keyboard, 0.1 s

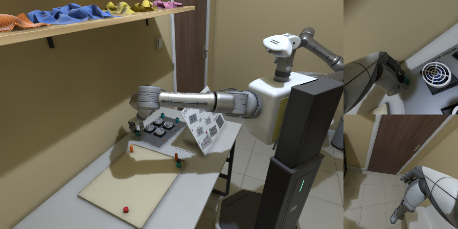R 782 457 1489, 0 100 0, -46 0 89, 104, tips 9 -10 133, 25 112 135, 7 113 135, -11 113 131. L -264 779 1160, 0 100 0, 87 0 -50, 23, tips 15 -30 134, 25 -71 136, 6 -67 134, -11 -46 62. Base. Camera 819, -2 49 87, 100 5 0

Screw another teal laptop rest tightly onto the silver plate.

L> d1 r9 s1 z15 thumb 0 3 0 middle 1 -3 0 ring 0 0 3
